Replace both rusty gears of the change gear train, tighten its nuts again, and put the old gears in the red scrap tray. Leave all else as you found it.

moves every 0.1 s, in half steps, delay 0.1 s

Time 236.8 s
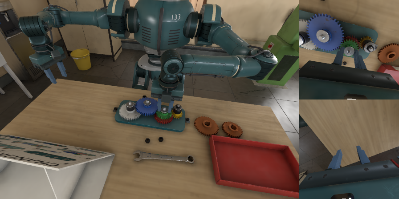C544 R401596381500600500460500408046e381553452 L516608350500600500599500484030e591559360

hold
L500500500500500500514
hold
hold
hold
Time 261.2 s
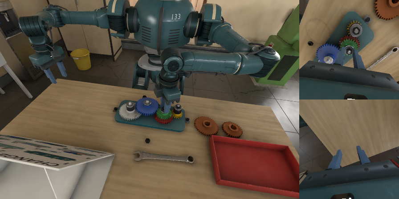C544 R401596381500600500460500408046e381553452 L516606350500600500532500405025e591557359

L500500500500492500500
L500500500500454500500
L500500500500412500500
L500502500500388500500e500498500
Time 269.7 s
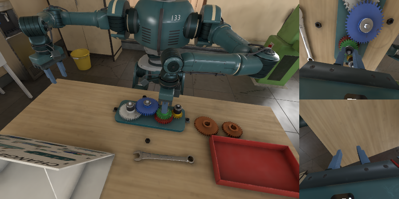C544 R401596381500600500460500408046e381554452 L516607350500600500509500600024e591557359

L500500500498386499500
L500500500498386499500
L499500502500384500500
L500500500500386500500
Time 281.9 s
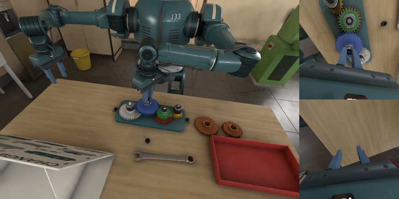C544 R401596381500600500460500408046e381553452 L499604360500600500433500425016e574555357

L500510500
L500510500
L500508500
hold
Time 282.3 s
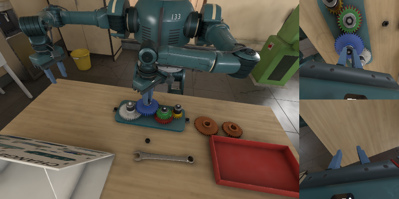C544 R401596381500600500460500408046e381553452 L499606360500600500433500426016e574557357

hold
L498504499500546500500
L498504499499594502500
L498504499499614502500
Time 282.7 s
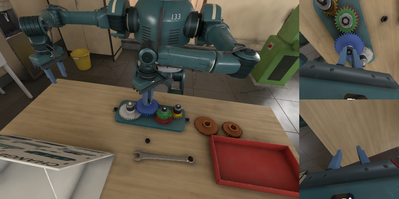C544 R401596381500600500460500408046e381553452 L499606360500600500419500442016e574557357

L498504499500614500500
L498504499500614500500
L498504499502616501500
L498504499502616501500
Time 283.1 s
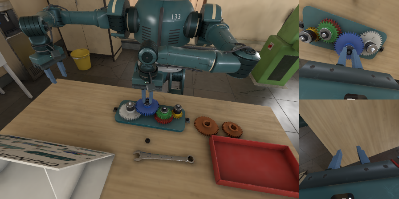C544 R401596381500600500460500408046e381553452 L499606360500600500402500520016e574556357

L497504500500616500500
L497504500500618500500
L497504500502616501500
L499504502502614501500
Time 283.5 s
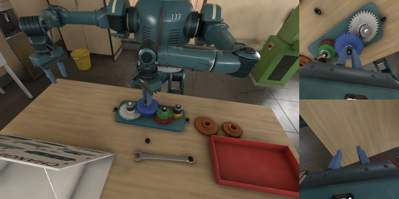C544 R401596381500600500460500408046e381553452 L498606360500600500459500591016e574556357

L499504502502614501500
L499504502500616500500
L499504502502618501500
L499502502502616501500
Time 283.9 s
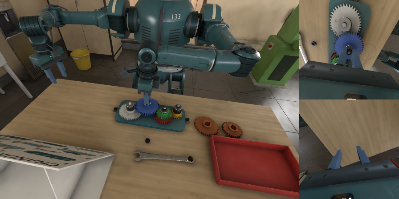C544 R401596381500600500460500408046e381553452 L498606360500600500540500592016e574555357

L500502500502616501500
L500502500500616500500
L500502500500616500500
L500500500500614500500
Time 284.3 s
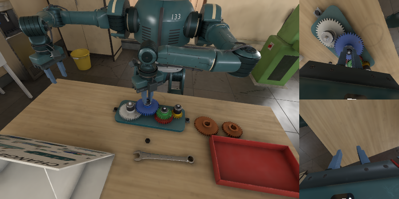C544 R401596381500600500460500408046e381553452 L499606360500600500591500541016e574555357

L500500500500614500500
L500500500500616500500
L500500500500614500500
L501500498500614500500
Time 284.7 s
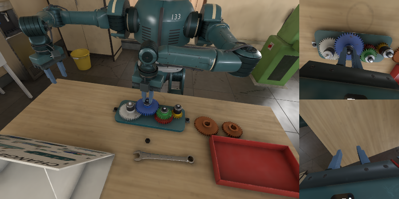C544 R401596381500600500460500408046e381553452 L499606360500600499591500460016e574555357

L501500498500612500500
L501500498501610498500
L501500498501598498515
L500500500500560500509
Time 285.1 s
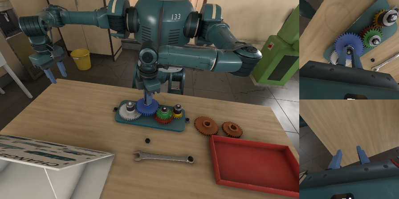C544 R401596381500600500460500408046e381553452 L499606360500600500534500406016e575555357

L500500500500522500500
hold
hold
hold
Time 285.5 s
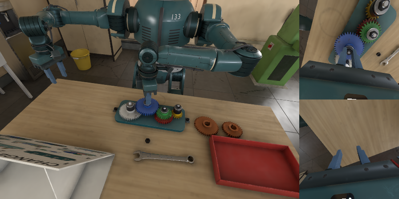C544 R401596381500600500460500408046e381553452 L499606360500600500516500401020e574555357

hold
hold
L500500500500492500500
L498500499500454500500
L497500500500412500500
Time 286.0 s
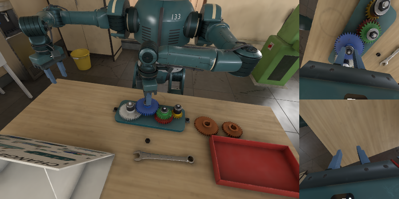C544 R401596381500600500460500408046e381553452 L499606360500600500522500402025e574555357

L497500500500390500500
L500500500500386500500
L500500500500388500500
L500500500500384500500
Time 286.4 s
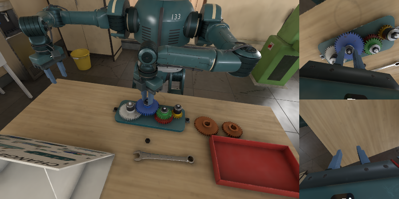C544 R401596381500600500460500408046e381553452 L499606360500600500578500438025e574555357

L500500500500386500500
L500500500500384500500
L500500500500386500500
L500500500500386500500
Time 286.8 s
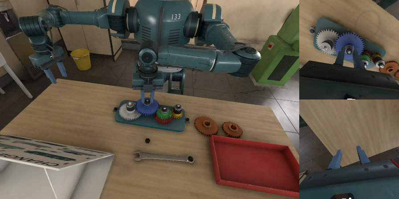C544 R401596381500600500460500408046e381553452 L499606360500600500598500517025e574555357

L500500500500388500500e500496500
L500500500500388500500
L500500500500388500500
L500500500500386500500
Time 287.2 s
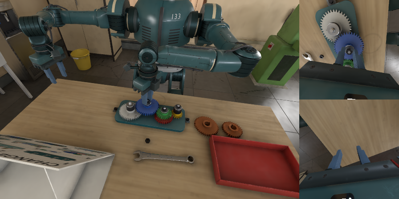C544 R401596381500600500460500408046e381552452 L499606360500600500553500585025e574555357

L500500500501384498500
L500500500501386498500
L500500500498386499500
L500500500498386499500
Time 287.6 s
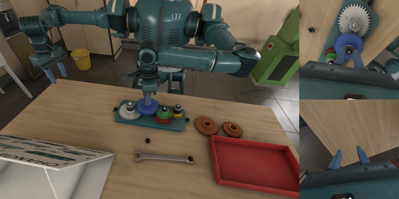C544 R401596381500600500460500408046e381552453 L499606360500600500464500593025e574556357

L500500500500386500500
L500500500500386500500
L500500500500384500500
L500500500500386500500
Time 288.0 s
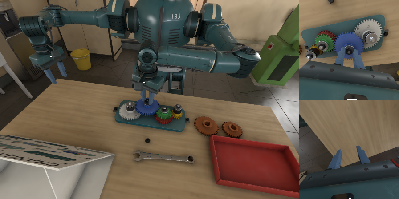C544 R401596381500600500460500408046e381552453 L499606360500600500411500545025e574556357

L500500500498386499500
L500500500498388499500e503494500
L500500500500406500500
L500500500500430500500
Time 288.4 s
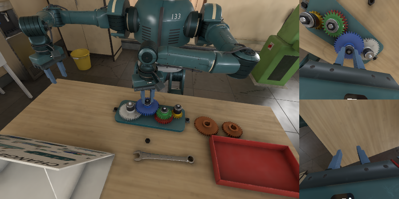C544 R401596381500600500460500408046e381552453 L499606360500600500406500465025e574556357

L500500500500462500500
L500500500500486500500
hold
L500500500500500500486
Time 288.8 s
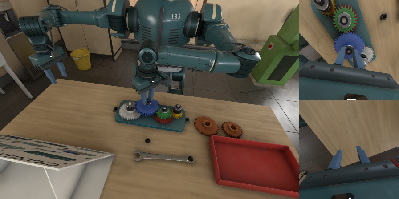C544 R401596381500600500460500408046e381552452 L499606360500600500423500436025e574556357

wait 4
L500500500500500500494
hold
hold
L500500500500548500500
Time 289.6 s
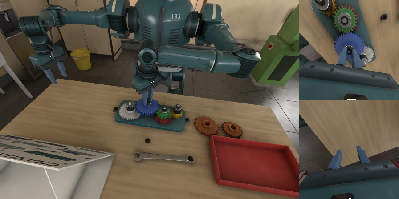C544 R401596381500600500460500408046e381552452 L499606360500600500423500436016e574556357

L500502500500594500500
L500502500500614500500
L500502500500614500500
L500502500500614500500
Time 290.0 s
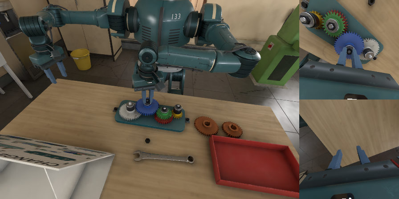C544 R401596381500600500460500408046e381552452 L499606360500600500401500484016e574556357

L500502500500614500500
L500502500500616500500
L500502500503614500500
L500502500501614498500
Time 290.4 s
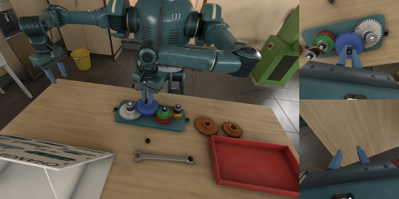C544 R401596381500600500460500408046e381552452 L499606360500600499422500563016e574555357

L500502500500614500500
L500502500502614501500
L500502500502614501500
L500502500500616500500
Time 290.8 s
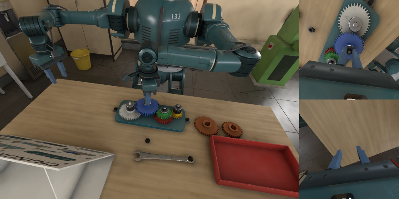C544 R401596381500600500460500408046e381552452 L499606360500600500494500600016e574555357

L500502500500616500500
L500502500502612501500
L500502500502612501500
L500502500502614501500
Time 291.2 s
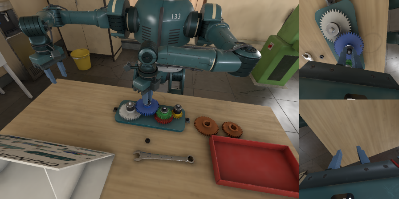C544 R401596381500600500460500408046e381552452 L499606360500600500570500571016e574555357

L500502500500614500500
L500502500500614500500
L500502500500614500500
L500502500502616501500
